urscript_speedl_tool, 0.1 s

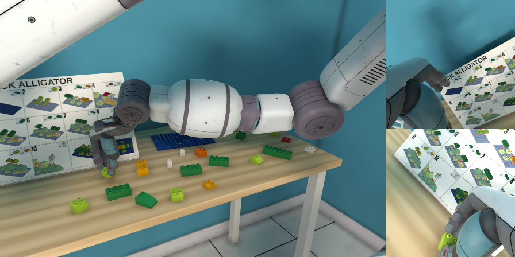R -243 416 748, -3 100 3, -72 -4 69, 24, tips 22 35 153, 29 80 154, 6 80 154. L -412 66 672, 0 100 0, 53 0 -85, 119, tips 21 14 152, 30 -130 154, 6 -130 154. Base. Camera 1199, 0 37 93, 100 -1 0

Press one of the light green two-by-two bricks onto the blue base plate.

speedl(in_tool([-0.194, -0.020, -0.076, -0.03, 0.01, 0.31]), a=5) # right
rq_move(235) # right
set_thumb([0.000, 0.000, 0.000]) # right
set_index([0.000, 0.000, 0.000]) # right
set_middle([0.000, 0.000, 0.000]) # right
speedl(in_tool([0.000, 0.000, 0.000, 0.00, 0.00, 0.00]), a=5) # left
rq_move(0) # left
set_thumb([0.000, 0.000, 0.000]) # left
set_index([0.000, 0.000, 0.000]) # left
set_middle([0.000, 0.000, 0.000]) # left
set_base([0.000, 0.000, 0.00])
